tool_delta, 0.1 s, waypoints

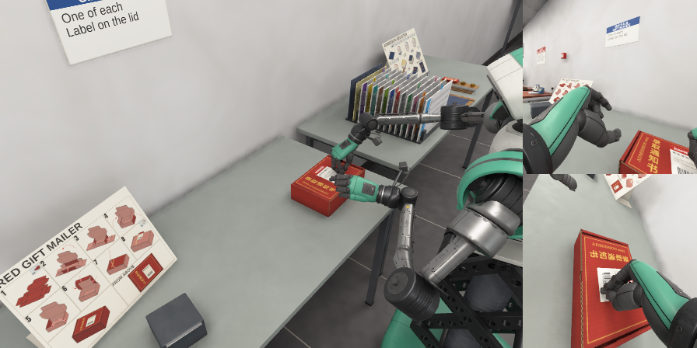R 267 842 1142, 4 100 0, -96 4 -28, 0, tips 15 49 120, 25 46 124, 5 46 123, -10 41 60, -22 41 54. L 214 740 951, -57 45 69, 76 61 23, 26, tips 15 -18 124, 15 -75 125, 6 -44 74, -10 -41 66, -21 -39 59. Base. Camera 930, -3 59 81, 100 6 0

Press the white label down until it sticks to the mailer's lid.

R500500500501500499500t495494501i503506502m499504502r500500500l500500500 L499500501500500501499t501500500i500501500m500500500r500500500l499500500 B500500499
